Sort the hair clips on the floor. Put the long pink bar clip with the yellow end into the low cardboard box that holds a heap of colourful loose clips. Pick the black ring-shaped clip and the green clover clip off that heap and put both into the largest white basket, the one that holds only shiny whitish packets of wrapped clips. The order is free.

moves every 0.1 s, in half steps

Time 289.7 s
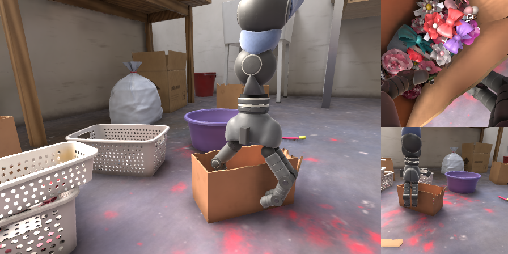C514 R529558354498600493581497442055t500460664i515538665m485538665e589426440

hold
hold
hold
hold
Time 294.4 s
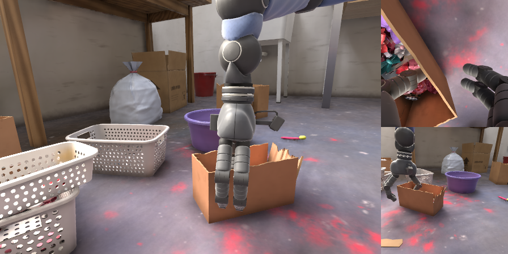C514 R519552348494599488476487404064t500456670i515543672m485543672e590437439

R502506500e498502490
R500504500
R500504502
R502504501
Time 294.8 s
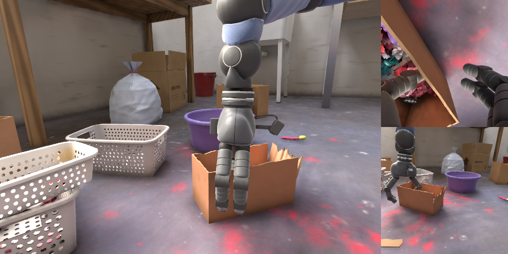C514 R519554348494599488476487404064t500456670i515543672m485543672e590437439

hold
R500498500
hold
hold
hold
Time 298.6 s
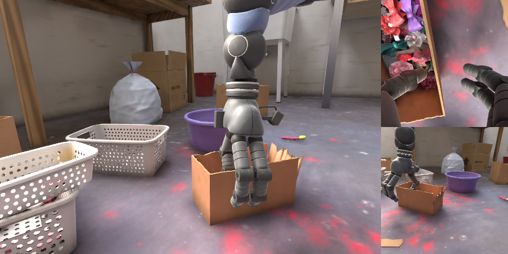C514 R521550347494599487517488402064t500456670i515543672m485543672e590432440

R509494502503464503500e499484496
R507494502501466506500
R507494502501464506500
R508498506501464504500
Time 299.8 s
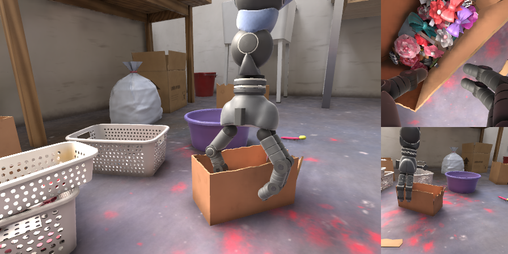C514 R526549350495599485582496443064t500456670i515543672m485543672e589422444

R502498500500494502500
hold
hold
R498486500498508500500
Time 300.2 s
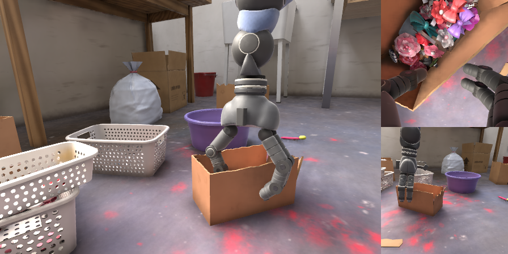C514 R526549350495599485584496445064t500456670i515543672m485543672e589422444

R498476500496516501500
R499466502494522501500
R496460501493526504500
R495456503491528504500
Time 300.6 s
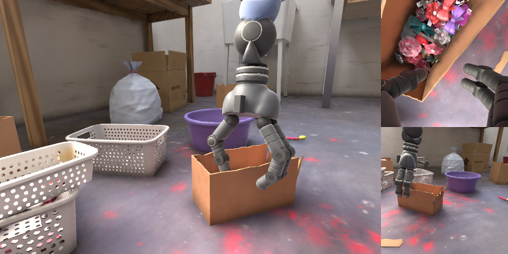C514 R525542350491598482574495433064t500456670i515543672m485543672e590421450

R496454501490530502500
R496458501492530502500e507490529
R498460500493526504500e504494526
R498468500495520503500e505498521
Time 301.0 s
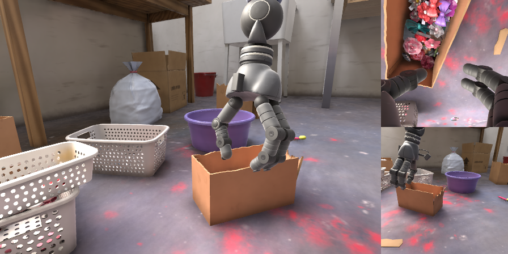C514 R524533350484596479558492419064t500456670i515543672m485543672e591418457

R500478500496514501500
R498484500498508500500
R500494500
hold
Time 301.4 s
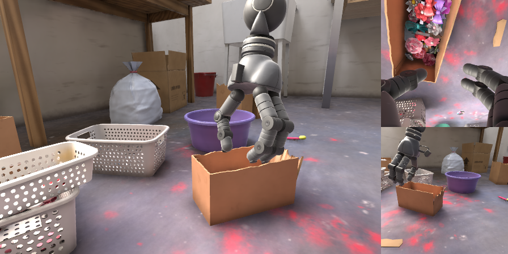C514 R524530350482596478552490415064t500456670i515543672m485543672e591418459

hold
Rt500499501
Rt500493504i500506503m500506503
Rt500477509i500521508m500521508
Rt500467508i500532507m500532507
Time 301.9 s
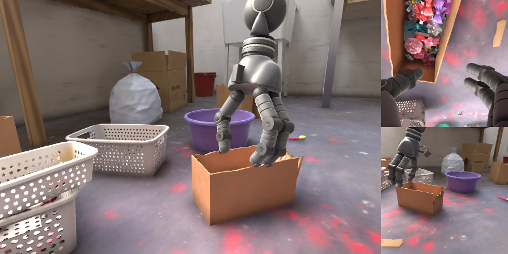C514 R524531350482596478552490415091t500442677i515556678m485556678e591418459

R500496500t500460502i500539503m500539503
Rt500472498
Rt500486498i500516498m500517498
Rt500495499i500506499
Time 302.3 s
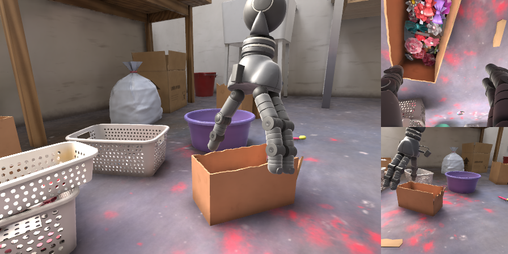C514 R524531350482596478552490415152t500409677i515589679m485590678e591418459

hold
R500498500498500500500t500503500i500496500m500496500
R500500502494506501500t500512500i500488500m500488500
R501504504490512502500
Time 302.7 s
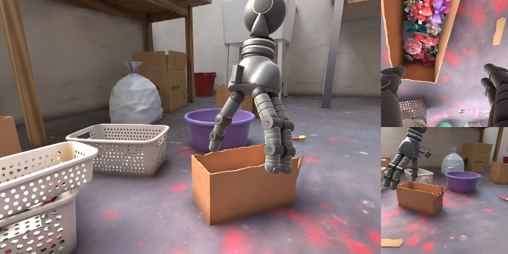C514 R524531350481595476549488414144t500416678i515582679m485582679e592419461

R501506504486516503500t500510499i500490499m500490499
R499504502484518504500t500507499i500490499m500490499
R499504502488514503500t500506500i500489500m500489500
R500502502490510502500t500506500i500489500m500488500
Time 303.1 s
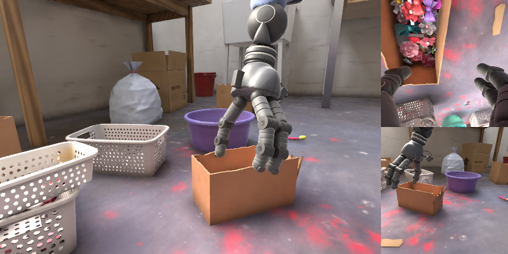C514 R523533350476592470539481410122t500425677i515570678m485570678e594424468

Rt500507500i500488500m500487500
Rt500507500i500489500m500488500
Rt500508500i500488500m500488500
Rt500508500i500488500m500488500
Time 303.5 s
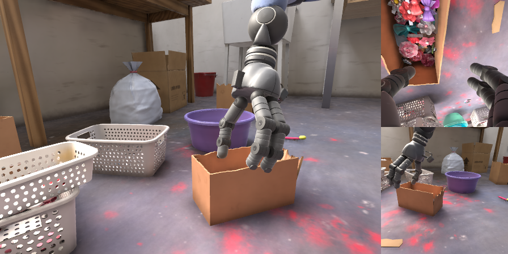C514 R523533351475591468538479410100t500434677i515556678m485555678e594425470

R500498500t500509500i500488500m500488500
Rt500509500i500488500m500488500
Rt500510500i500488500m500488500
Rt500509500i500488500m500488500
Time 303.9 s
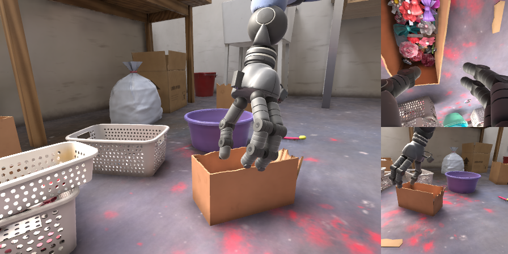C514 R523533351475591468538479410075t500445677i515542678m485541678e594425470

Rt500509500i500488500m500488500
R501498498t500511500i500488500m500488500
Rt500512500i500488500m500488500
Rt500512500i500489500m500489500
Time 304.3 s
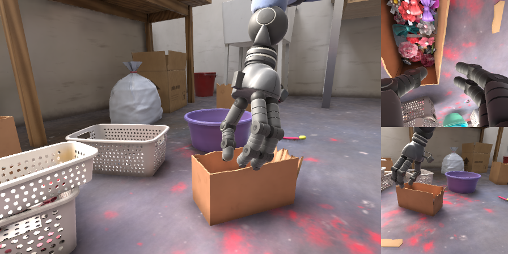C514 R523533350475591468538479410048t500457677i515528678m485528678e594425470

Rt500512500i500495500m500495500
Rt500513500i500495500m500496500
Rt500513500
Rt500502499i500497499m500497499
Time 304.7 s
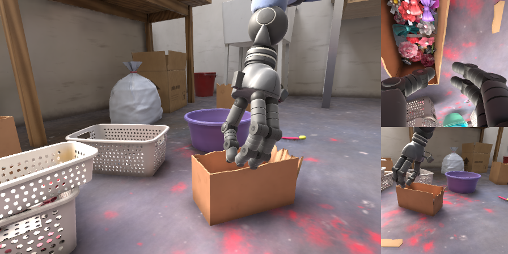C514 R523533350475591468538479410028t500472677i515522678m485523678e594425470

Rt500503498i500495499m500496499
R500502500t500502500i500499500m500499500
R500516502t500506500i500498500m500499500
R500528502t500508499i500497499m500497499
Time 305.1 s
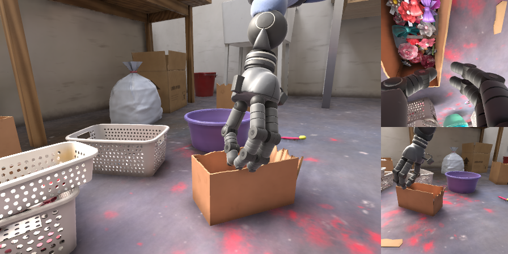C514 R523536351475592469538479410023t500475676i515520678m485521678e594426470

R499534502t500501500i500502500m500501500
R499532502t500500501
R499532504t500498501m500503501
R497530505e501514496
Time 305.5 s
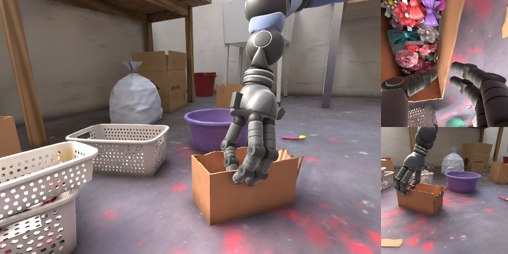C514 R523544352475592468538479410023t500476677i515522678m485521678e595431469

R497528503
R499522502
R499514504
R499500502
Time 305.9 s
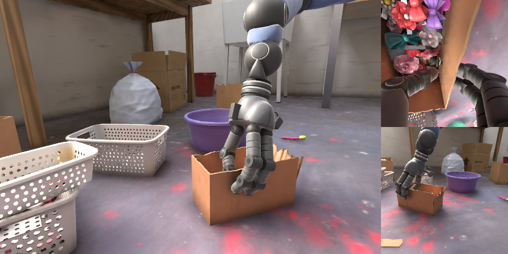C514 R522548352475592468538479410023t500476677i515522678m485522678e595433468

hold
hold
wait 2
R500500500
R502506500
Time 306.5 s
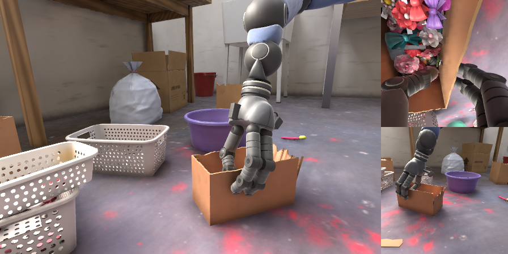C514 R522549352475591468538479410023t500476677i515522678m485522678e595433468

R502508500
R500508500
R500508500
R500508500
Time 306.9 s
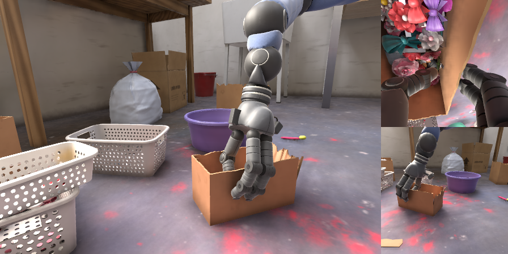C514 R522551352475591468538479410023t500476677i515522678m485522678e595435468

R500508500
R502508500
R502508501
R500508502
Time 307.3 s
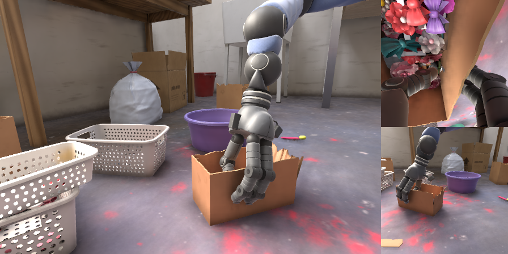C514 R522554352475591468538479410023t500476677i515522678m485522678e595436468

R500508500
R500506498
R500504500
R500502500
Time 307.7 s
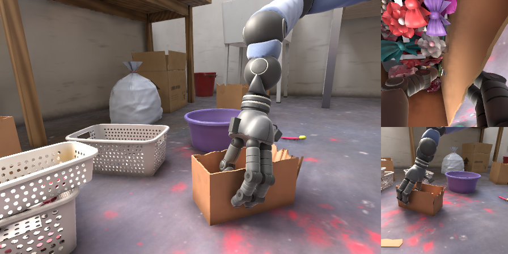C514 R522556352475592468538479410023t500476677i515522678m485522678e595437467

R500500500
R500500500
R500500500
hold
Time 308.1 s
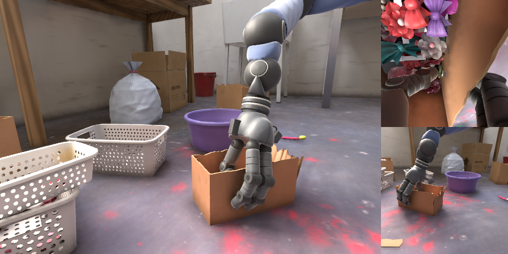C514 R522557352475591468538479410023t500476677i515522678m485522678e595438467

hold
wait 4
R500496502
hold
R500496500
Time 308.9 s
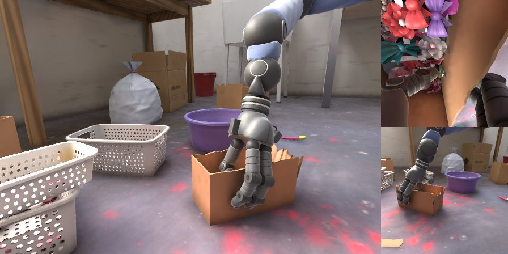C514 R522557352475591468538479410023t500476677i515522678m485522678e595438467

hold
hold
R501496498
hold
R503498497
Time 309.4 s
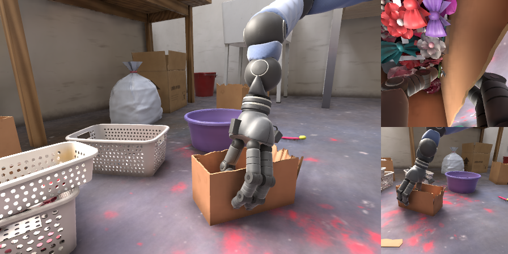C514 R523556352475591468538479410023t500476677i515522678m485522678e595438467

R503498497
R503496495
R503496495t500501500
hold
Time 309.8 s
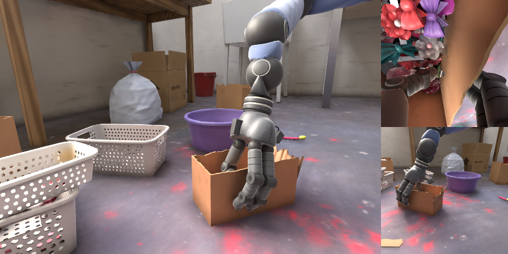C514 R523556351475591468538479410024t500476677i515522678m485522678e595438467

R501498498
hold
hold
hold
R502496500t500502499
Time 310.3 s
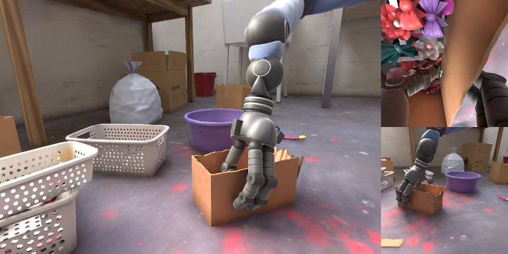C514 R523557351475591468538479410024t500476677i515522678m485522678e595438466

R502494500
hold
R500492500
R500490500
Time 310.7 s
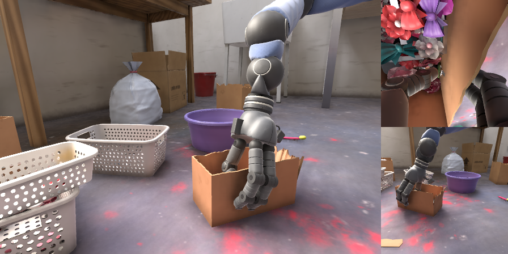C514 R523556351475591468538479410023t500477676i515522678m485522678e595438467

R500490498
R501492498
R502492500
R502492500
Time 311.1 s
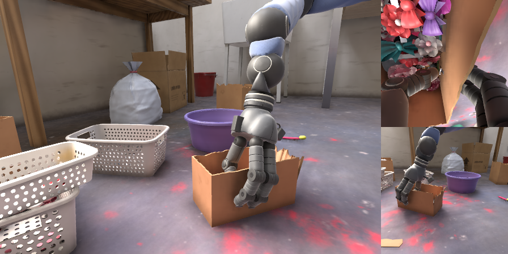C514 R523554351475591468538479410022t500477676i515522678m485522678e595437467

R502492500
R500492500t500499500
R500492500
hold
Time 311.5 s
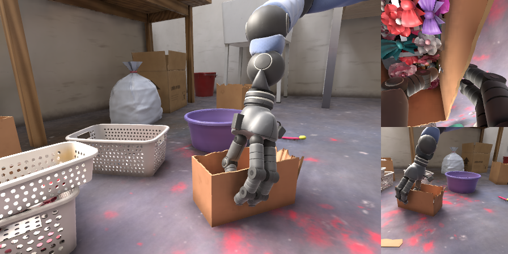C514 R524553350475591468538479410023t500476676i515522678m485522678e595437467

hold
hold
R499496502
R497494505498498499500
R496496507495496495500
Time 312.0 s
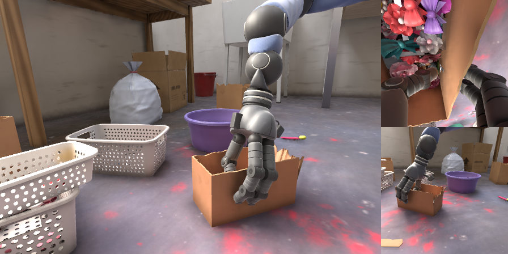C514 R523553351476591467539478411023t500476676i515522678m485522678e595437468

R496502507493498496500
R499506502495500497500
R500506500
R500504498e498504492
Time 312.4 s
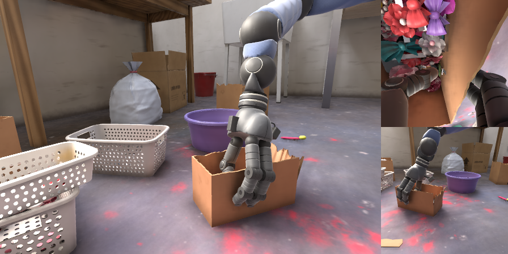C514 R523555352478591464539474411023t500476676i515522678m485522678e596438469

R500506500e499502494
R502504500
R502502501
hold
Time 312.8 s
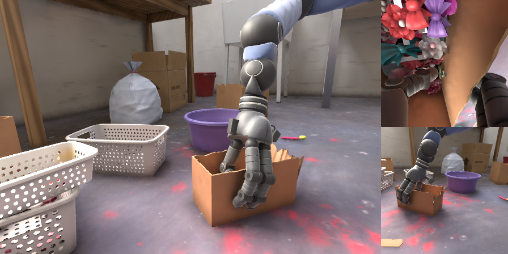C514 R523556352478591464539474411023t500476676i515522678m485522678e596438469

hold
R502498500
Rt500502500i500497500m500497500
Rt500504500i500496500m500495500
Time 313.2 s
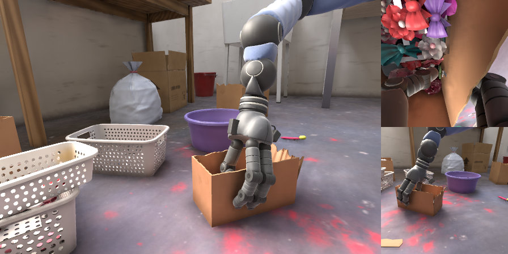C514 R523556352478591464539474411021t500477676i515521678m485521678e596438469

hold
Rt500504500i500496500m500495500
Rt500499500i500496500m500495500
Ri500496500m500495500
Ri500496500m500500499
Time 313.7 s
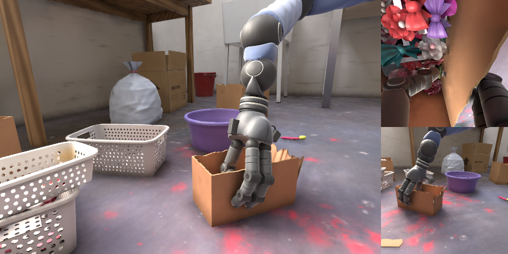C514 R523556352478591464539474411014t500478676i515515678m485515678e596438469

Ri500496500m500501499
Ri500496500
Rt500501500i500499500m500498500
Rt500503499i500498499m500496500
hold
Rt500503499m500496499
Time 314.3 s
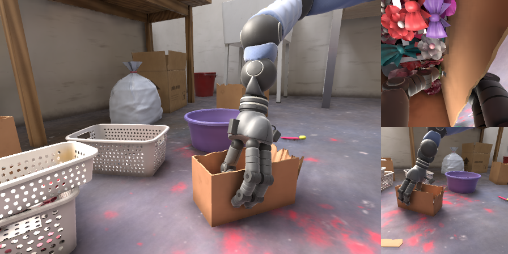C514 R523556352478591464539474411013t500479676i515514678m485515678e596438469

Ri500497499
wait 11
Ri500498499
hold
hold
hold
hold
hold
hold
hold
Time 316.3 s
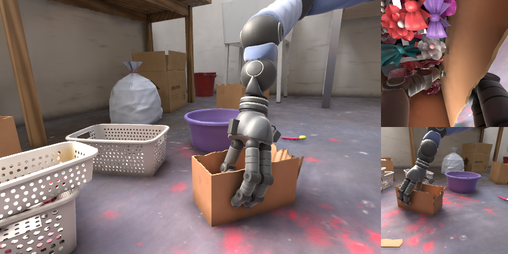C514 R523556352478591464539474411012t500479676i515514678m485514678e596438469

hold
hold
hold
Rm500496498
hold
Rm500496499
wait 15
Ri500499500
hold
hold
Ri500498499
hold
hold
hold
Ri500499500
hold
hold
hold
hold
R500496500502502500500
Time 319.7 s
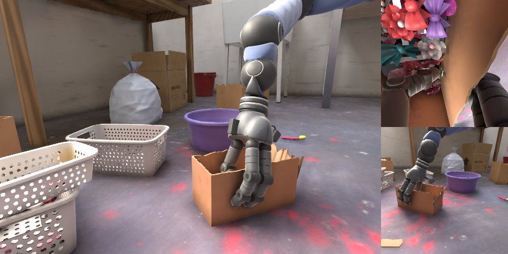C514 R523556352478591464539474411012t500479676i515514678m485514678e596438469

R500496500504502501500
R500496500507502502500i500498499
R500496498509504502500
R501496498509504504500
